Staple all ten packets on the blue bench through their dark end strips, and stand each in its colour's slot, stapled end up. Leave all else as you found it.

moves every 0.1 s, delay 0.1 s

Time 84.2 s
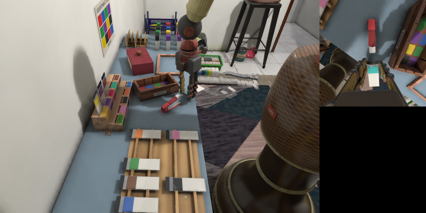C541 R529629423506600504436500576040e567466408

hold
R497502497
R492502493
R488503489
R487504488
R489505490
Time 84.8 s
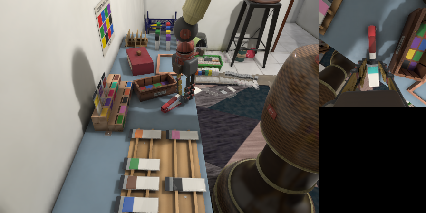C541 R525630420506600504436501577040e566468406

R492505493500500501508
hold
R500501499
hold
hold
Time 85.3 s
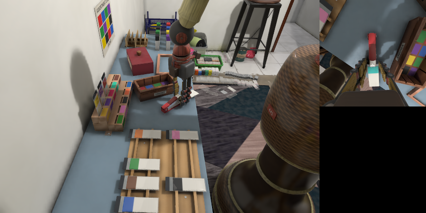C541 R522632417505600504436500577040e564470404

hold
hold
hold
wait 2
R501500501
hold
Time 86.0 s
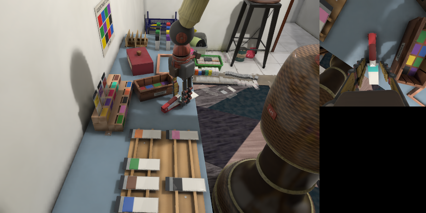C541 R522632417505600504436500577048e564469404

hold
hold
R499491498499500501500
R497481497497501503461
R496474496497501504500
